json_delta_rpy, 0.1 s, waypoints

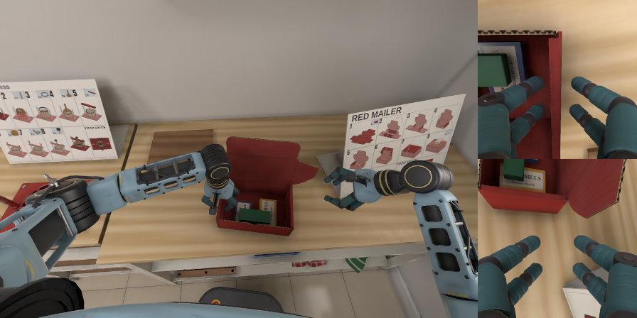R 438 -237 140, 25 49 -83, 96 -3 27, 36, tips 19 -26 131, 19 26 131, -19 27 131, -19 -27 131. L 409 94 55, 0 0 -100, 3 100 0, 29, tips 19 23 131, 19 -23 131, -19 -23 131, -19 23 131. Base. Head 6 54. Camera 126 7 688, 58 6 -81, 10 -99 0

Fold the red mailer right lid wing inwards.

{"right": {"position": {"x": 0.5, "y": 0.1, "z": -0.2}, "rotation": {"roll": -0.1, "pitch": -0.1, "yaw": 0.5}, "grip": 0.33, "thumb": {"thumb_x": 0.0, "thumb_y": 0.4, "thumb_z": -0.2}, "index": {"index_x": 0.0, "index_y": 0.0, "index_z": -0.3}, "middle": {"middle_x": 0.0, "middle_y": 0.1, "middle_z": -0.9}, "ring": {"ring_x": 0.0, "ring_y": 0.5, "ring_z": -0.9}}, "left": {"position": {"x": 0.0, "y": 0.1, "z": 0.0}, "grip": 0.27, "thumb": {"thumb_x": 0.0, "thumb_y": 0.2, "thumb_z": 0.0}, "index": {"index_x": 0.0, "index_y": -0.4, "index_z": 0.1}, "middle": {"middle_x": 0.0, "middle_y": -0.7, "middle_z": 0.8}, "ring": {"ring_x": 0.0, "ring_y": -0.1, "ring_z": 0.5}}, "base": {"forward": 0.1, "left": -0.2, "turn_left": 0.0}, "head": {"pan": -0.3, "tilt": -0.2}}
